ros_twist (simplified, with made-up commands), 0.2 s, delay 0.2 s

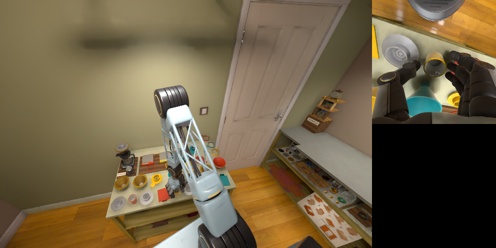R 478 -2 49, 0 0 -100, 1 100 0, 66, tips 0 -45 176, 30 43 178, 0 44 178, -30 43 178. Base. Camera 18 163 1000, 73 -38 -58, -46 -89 0

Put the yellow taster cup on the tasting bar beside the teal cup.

twist: {linear: {x: 0.000, y: 0.000, z: 0.000}, angular: {x: 0.00, y: 0.00, z: 0.00}}
gripper: {position: 0.047}
thumb: {thumb_x: 0.000, thumb_y: 0.032, thumb_z: 0.000}
index: {index_x: 0.000, index_y: -0.037, index_z: 0.000}
middle: {middle_x: 0.000, middle_y: -0.033, middle_z: 0.000}
ring: {ring_x: 0.000, ring_y: -0.033, ring_z: 0.000}
cmd_vel: {linear: {x: 0.000, y: 0.000}, angular: {z: 0.00}}
